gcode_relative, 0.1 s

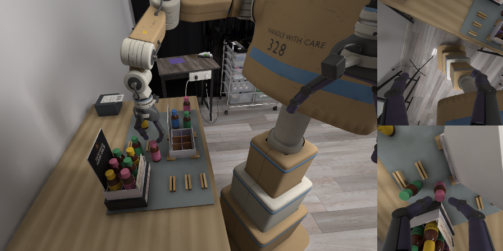R 464 -218 128, 0 0 -100, -66 75 0, 32, tips 0 -25 146, 0 24 147. L 242 192 376, 0 0 -100, 0 -100 0, 126, tips 0 75 146, 0 -74 147. Base. Camera 564 300 591, -34 -70 -63, -88 47 -4

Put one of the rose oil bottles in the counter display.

T1 G91 G1 X-0.4 Y-0.5 Z-6.3 A0.0 B0.0 C0.0 S23.9
